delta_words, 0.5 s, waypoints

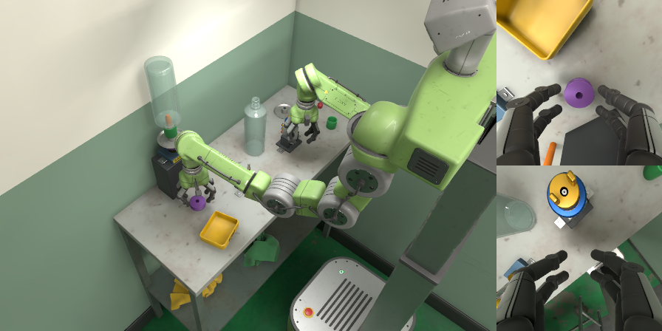R 193 1046 1035, 0 100 0, 99 0 11, 34, tips 18 -25 147, 18 25 147, -18 25 147, -18 -25 147. L -161 1134 836, 0 100 0, -97 0 -24, 55, tips 18 35 146, 18 -35 147, -18 -35 147, -18 35 147. Base. Camera 1178, 1 76 65, 100 -1 0

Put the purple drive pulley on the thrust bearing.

R right 0 close 1t501499500i500500500m500500500r500500499 L down 26 tipaway 0 close 16t500491500i500509500m500509500r500491500 B500500500
